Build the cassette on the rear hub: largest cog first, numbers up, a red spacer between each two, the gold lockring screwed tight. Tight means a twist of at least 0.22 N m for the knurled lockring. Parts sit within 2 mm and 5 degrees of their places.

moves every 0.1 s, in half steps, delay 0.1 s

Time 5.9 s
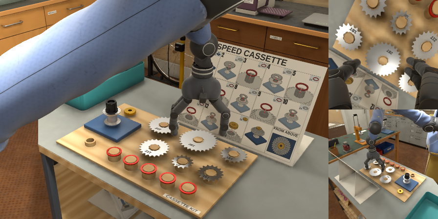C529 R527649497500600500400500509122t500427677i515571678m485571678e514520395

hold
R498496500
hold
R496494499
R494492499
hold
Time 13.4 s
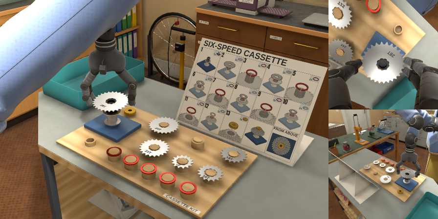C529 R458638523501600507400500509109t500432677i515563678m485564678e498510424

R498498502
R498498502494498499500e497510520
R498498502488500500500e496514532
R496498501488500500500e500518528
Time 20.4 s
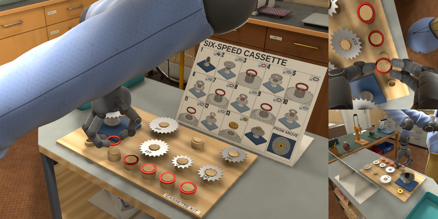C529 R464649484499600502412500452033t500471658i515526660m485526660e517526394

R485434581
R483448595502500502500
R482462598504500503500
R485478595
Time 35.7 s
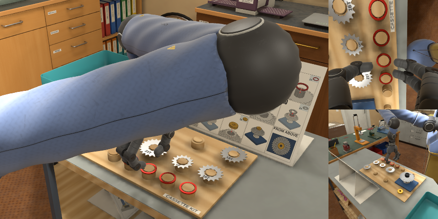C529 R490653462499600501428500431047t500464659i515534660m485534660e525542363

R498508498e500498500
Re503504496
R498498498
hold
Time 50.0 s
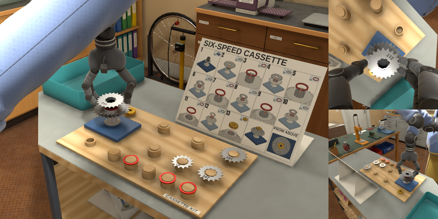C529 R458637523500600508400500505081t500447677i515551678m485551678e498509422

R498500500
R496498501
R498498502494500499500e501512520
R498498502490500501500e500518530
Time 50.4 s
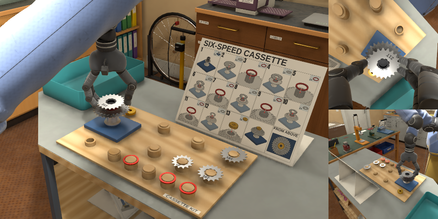C529 R458638523500600508400500505081t500447677i515551678m485551678e499509422

R496500501490500501500e503520525
R498500498494500499500e506520515
Re507514509
hold
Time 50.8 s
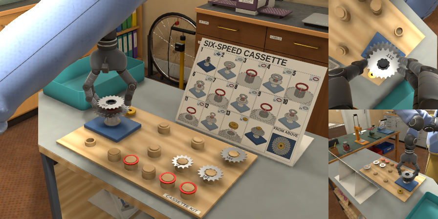C529 R458638523500600502400500505081t500447677i515551678m485551678e499513427

hold
hold
hold
R496500497502502500500
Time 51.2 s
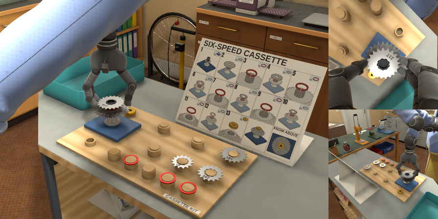C529 R458638523500600502400500505081t500447677i515551678m485551678e499513427

R496506497
R498510498t500504500i500498500m500496500
Rt500501500i500499500m500499500
Rt500499500i500501500m500501500
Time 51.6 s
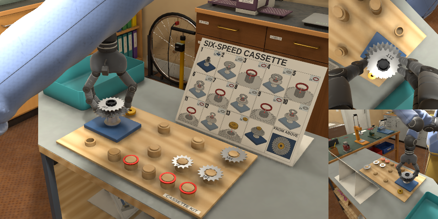C529 R458640523500600502400500506082t500447677i515551678m485551678e500514427

Rt500498500i500502500m500502500
Rt500497500i500504500m500503500
Rt500497500i500505500m500505500
Rt500497500m500504500
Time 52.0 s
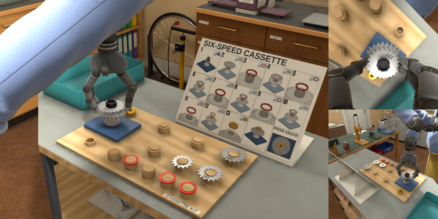C529 R458640523500600503400500506087t500444677i515553678m485553678e500514427

hold
hold
hold
R499488492500496500500
R502480482500492500500t500504500i500496500m500496500
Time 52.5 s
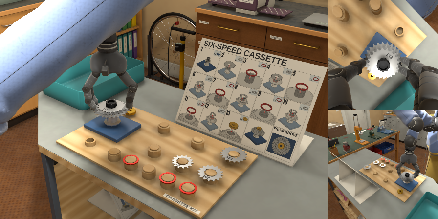C529 R458640523500600502400500505092t500442677i515556678m485556678e500514427

R512476459498488500500t500512497i500488496m500488496
R521478434498484500500m500488496
R530486413500482500500t500511492i500487489m500487489
R534496402498482500500t500511488i500488485m500488485e547526410
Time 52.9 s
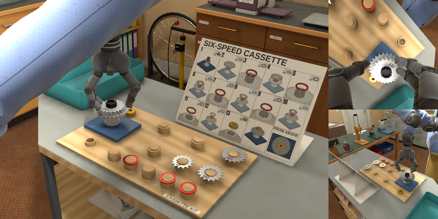C529 R462636512500600502400500495069t500453674i515545674m485545674e503512418

R534508400498482500500t500509487i500495492m500495492
R534516402498482498500t500503495i500497494m500497494
R534524402496482497500t500499499
R531530405496482499500t500499500
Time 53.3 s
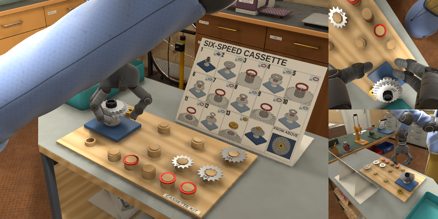C529 R470639491500600502402500481050t500463662i515535662m485535662e513519397

R528540415496482499500t500501497e524532429
R524548429498482498500t500501500i500499499m500499499e516526446
R515546452498484498500t500503501i500497499m500497499
R508542471498484500500t500501499i500500499m500500499
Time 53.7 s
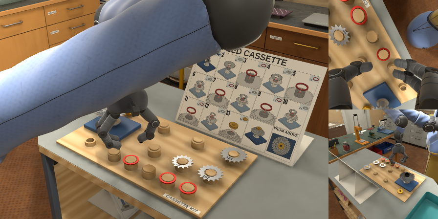C529 R477648474500600501405500468048t500463661i515534660m485534660e519527381

R504534486498488500500t500501497i500501500m500501500
R499522492498492498500
R498508498
hold
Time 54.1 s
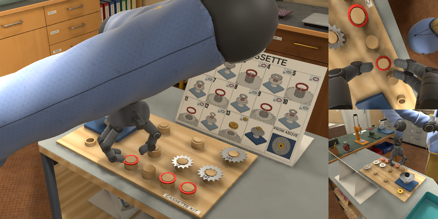C529 R478655471500600500408500461047t500465659i515534660m485534660e521531380

R498496498500500500500
hold
R496498499
R496508499
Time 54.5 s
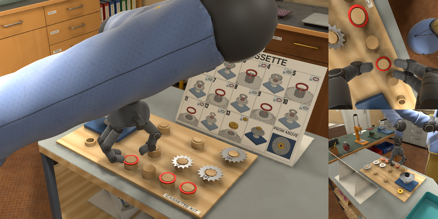C529 R478655471500600500408500461047t500465659i515534660m485534660e521531380

R496516499
R498518500
R498512500
R498504498
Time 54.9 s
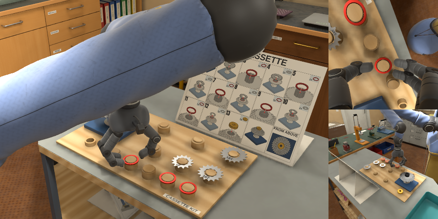C529 R478659472500600500408500461047t500465659i515534660m485534660e521532382

hold
hold
Rt500503500i500496500m500496500
Rt500511500i500489500m500489500
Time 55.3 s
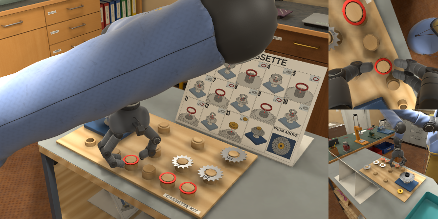C529 R478660471500600500408500461047t500465659i515534660m485534660e522532382

Rm500489500
Rt500505500i500495500m500495500
Rt500499498i500500499m500500499
Rt500501498i500499499m500499499
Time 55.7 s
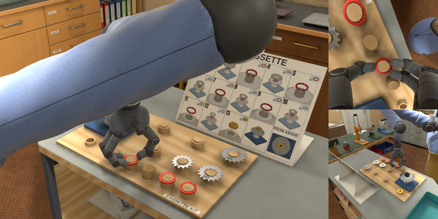C529 R478659471500600500408500461033t500471660i515526660m485527660e522532381

hold
Rt500503500i500498500m500498500
hold
Rm500497500
Rt500502499
hold
R498494500
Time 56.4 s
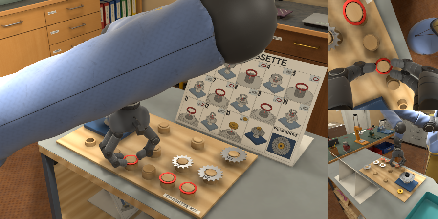C529 R478659471500600500408500461033t500471658i515526660m485527660e522532381

R498486500
R496472499502500500500
R493458505504500501500
R489442521
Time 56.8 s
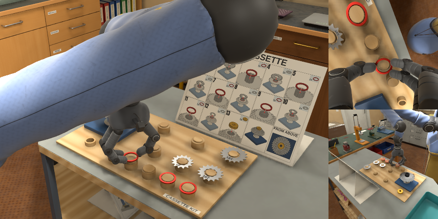C529 R478656472500600501408500461032t500471658i515526660m485526660e521532380

R482430540502500502500
R475428563502500502500
R469438578
R465452590502500500500e468456572
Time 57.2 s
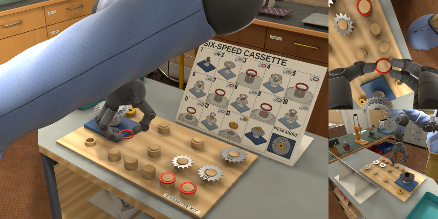C529 R474642482499600503408500461032t500471658i515526660m485526660e517522384

R463462594504500501500
R465472594
R462480596506500503500
R463490592
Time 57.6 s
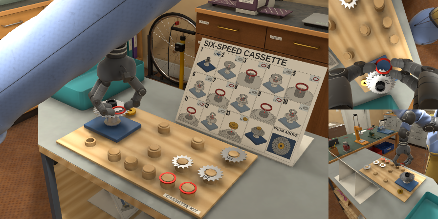C529 R466635503499600504408500461032t500471658i515526660m485526660e507512402

R466498582
R472506567506500501500
R481512550
R488514529
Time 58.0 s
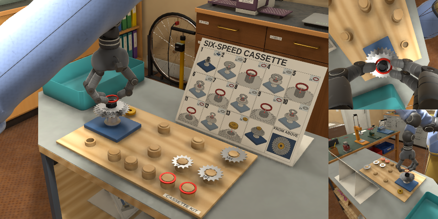C529 R460636520498600506408500461032t500471658i515526660m485526660e500508418

R492512513504500503500
R497506504
hold
hold
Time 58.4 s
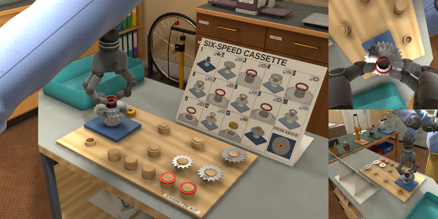C529 R459638523496600507408500460032t500471658i515526660m485526660e499510422

Rt500503499i500497499m500497498
R496498497
R498502498502500500500
R499506496
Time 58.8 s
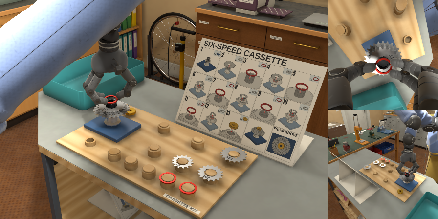C529 R458638523496600508408500460032t500471659i515526660m485526660e499510422

R499506496502500500500
R498504498e510514503
R496502499e505510509
R496500501498500498500e498504514
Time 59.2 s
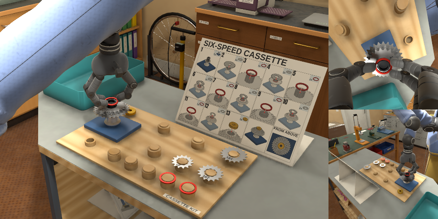C529 R459640523496600509408500461032t500471659i515526660m485526660e501512421

R496500501494500497500
R496500499492500497500
R496500499494500497500
hold
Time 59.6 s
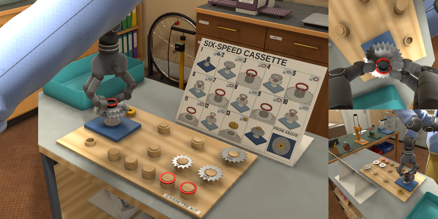C529 R458641523498600505408500461032t500471659i515525660m485526660e499511425

hold
R498498498
R498502498
R498508498
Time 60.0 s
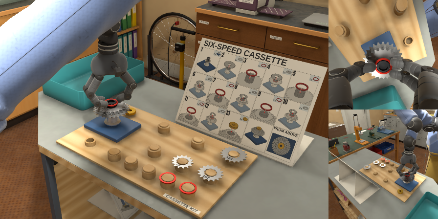C529 R458641523498600504408500461032t500471659i515525660m485526660e498510426

R498510498t500502500i500499500
R498506498t500501500m500499500
Rt500499500i500501500m500501500
Rt500498500i500502500m500502500
